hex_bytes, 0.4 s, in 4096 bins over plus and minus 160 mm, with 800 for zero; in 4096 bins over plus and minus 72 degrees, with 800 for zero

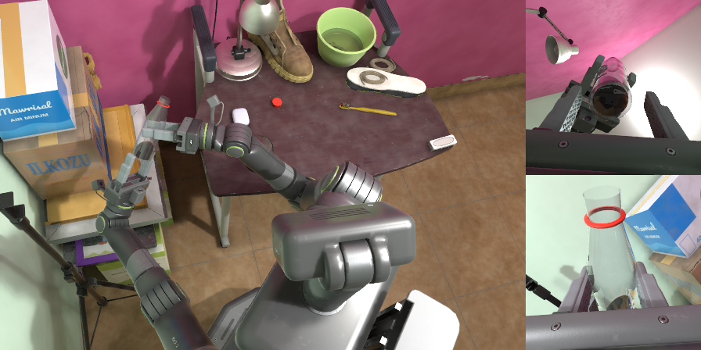R -169 978 592, -100 0 9, 7 64 77, 44. L -193 1032 545, 37 -73 58, -45 -69 -57, 70. Camera 1980, 9 89 44, 99 -10 0

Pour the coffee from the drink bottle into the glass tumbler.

94F99759377C7AB6E2A017FB8018058008008005E1
